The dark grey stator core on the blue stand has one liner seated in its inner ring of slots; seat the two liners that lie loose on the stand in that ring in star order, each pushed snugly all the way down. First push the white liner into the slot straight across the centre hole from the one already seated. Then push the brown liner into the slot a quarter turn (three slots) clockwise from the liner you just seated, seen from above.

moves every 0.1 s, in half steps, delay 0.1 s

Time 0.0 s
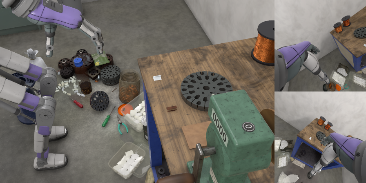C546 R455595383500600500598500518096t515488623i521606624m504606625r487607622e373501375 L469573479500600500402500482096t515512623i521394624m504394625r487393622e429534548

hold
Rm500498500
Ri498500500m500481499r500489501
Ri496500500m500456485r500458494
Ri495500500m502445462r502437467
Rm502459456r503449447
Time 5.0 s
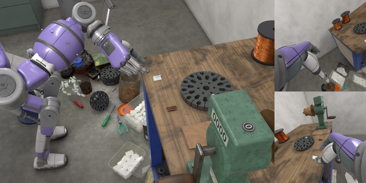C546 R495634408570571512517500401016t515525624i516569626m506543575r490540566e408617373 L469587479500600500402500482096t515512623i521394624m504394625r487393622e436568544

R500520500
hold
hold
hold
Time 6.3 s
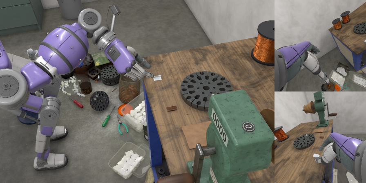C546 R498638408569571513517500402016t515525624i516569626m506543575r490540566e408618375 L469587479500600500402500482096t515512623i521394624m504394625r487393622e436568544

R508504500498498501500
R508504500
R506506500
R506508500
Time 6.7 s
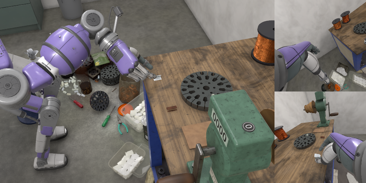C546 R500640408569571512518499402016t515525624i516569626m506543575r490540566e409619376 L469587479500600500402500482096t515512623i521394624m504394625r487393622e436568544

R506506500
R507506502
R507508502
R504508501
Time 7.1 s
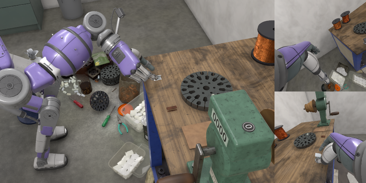C546 R501641408569571512518499402016t515525624i516569626m506543575r490540566e409620376 L469587479500600500402500482096t515512623i521394624m504394625r487393622e436568544

R502508499
R500508500
R500508500
R500510500
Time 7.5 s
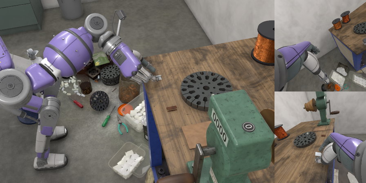C546 R501643408569571513518500402016t515525624i516569626m506543575r490540566e409620377 L469587479500600500402500482096t515512623i521394624m504394625r487393622e436568544

R500510500
R500510500
R500500500
R500498500500500500500i499500500
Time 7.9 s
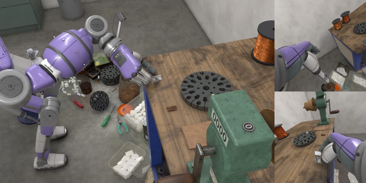C546 R501644408569571513518500402015t517526624i516568625m506543575r490540566e409621377 L469587479500600500402500482096t515512623i521394624m504394625r487393622e436568544

Rt498500500
R500500500
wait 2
Rt500501500i500498500
Rt500505500i500494500
hold
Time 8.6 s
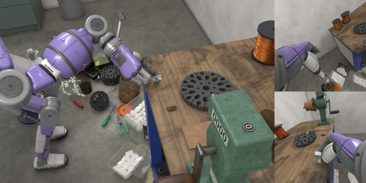C546 R501644408569571513518500402015t515526624i515568626m506543575r490540566e409621377 L469587479500600500402500482096t515512623i521394624m504394625r487393622e436568544

Rt500505500i501494500
Rt500504500i501494500
Rt500504500i501494500
Rt499504500i500494500
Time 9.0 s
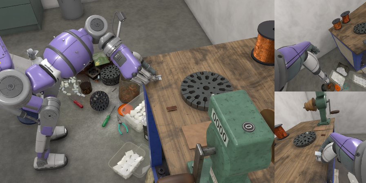C546 R501644408569571513518500402005t516532625i516560626m506543575r490540566e409621377 L469587479500600500402500482096t515512623i521394624m504394625r487393622e436568544

Rt499505500i500494500
Rt499505500i500494500
Rt500505500i501495500
Rt500502499
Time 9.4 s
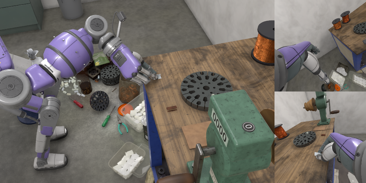C546 R501644408569571513518500402000t515536625i516554626m506543575r490540566e409621377 L469587479500600500402500482096t515512623i521394624m504394625r487393622e436568544

Rt500503498i501495498m500500498r500500498
Ri500497499m500500497r500500497
R500498500t500504499
R500492500m500500498r500500498
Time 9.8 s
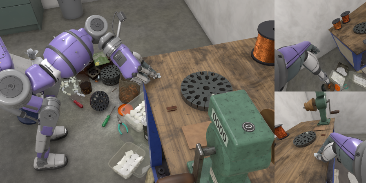C546 R501644408569571513518500402000t515535624i517551625m506544572r490540564e409621377 L469587479500600500402500482096t515512623i521394624m504394625r487393622e436568544

R500486500493494504500
R502484501482486509500
R502484501475480514500
R503488503471478515500
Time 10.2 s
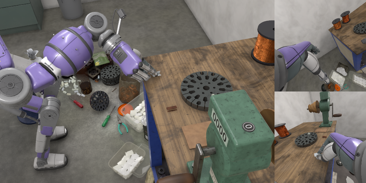C546 R501641408564576510527490404000t515535625i517551625m506544571r490540563e411618376 L469587479500600500402500482096t515512623i521394624m504394625r487393622e436568544

R503488503469476515500
R503490503471478515500
R503490503471478515500
R504492505471476517500
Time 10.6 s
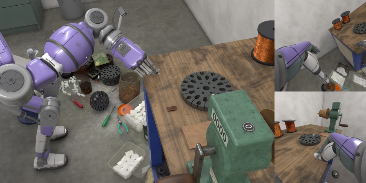C546 R502639408554584502544474414000t515535625i517551625m506544571r490540563e413614374 L469587479500600500402500482096t515512623i521394624m504394625r487393622e436568544

R504492505471476517500
R506492505471478515500
R504494505471478515500e515480496
R504496505471478515500
